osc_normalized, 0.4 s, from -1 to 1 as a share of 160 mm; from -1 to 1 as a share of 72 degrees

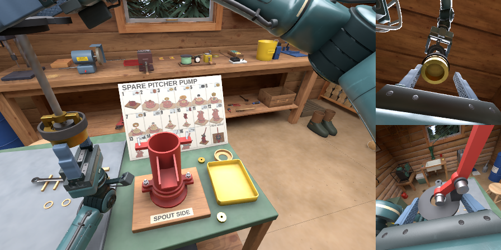R 408 151 491, -10 92 -39, 99 11 -1, 92. L 418 154 301, 0 0 100, 100 5 0, 78. Base. Head -11 34. Camera 117 -17 506, 81 -16 -57, -20 -98 0

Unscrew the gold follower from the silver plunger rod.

[0.017, 0.025, -0.003, 0.000, 0.000, 0.000, -0.50, 0.001, 0.001, -0.002, -0.001, 0.003, -0.021, 0.13, 0.000, 0.000, 0.000, 0.000, 0.000]
